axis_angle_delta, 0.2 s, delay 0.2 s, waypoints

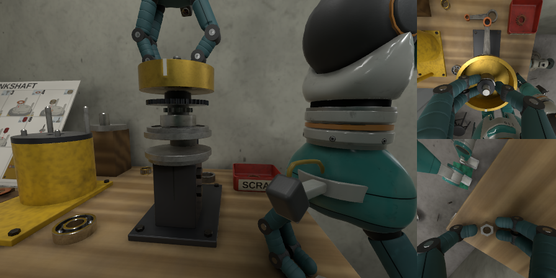R 329 -132 -1, 0 1 -100, 87 49 1, 27, tips 0 -23 129, 12 22 130, -12 22 130. L 457 12 232, 1 0 -100, -23 -97 0, 22, tips 0 21 144, 12 -18 146, -12 -18 146. Base. Head -5 8. Camera 188 -8 171, 99 -9 -14, -9 -100 0

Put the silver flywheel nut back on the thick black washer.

right position: 0.0 -0.1 -0.1; rotation: -0.84 -0.26 -0.47 0.5; gripper: 1.5; thumb: 0.0 0.5 0.0; index: 0.0 -0.8 0.0; middle: 0.0 -0.8 0.0
left position: 0.0 0.0 -0.1; rotation: 0.43 0.88 0.21 0.1; gripper: 2.9; thumb: 0.0 0.4 0.0; index: 0.0 -0.5 0.0; middle: 0.0 -0.5 0.0
base: 0.0 0.0 0.0
head: 0.6 -0.1
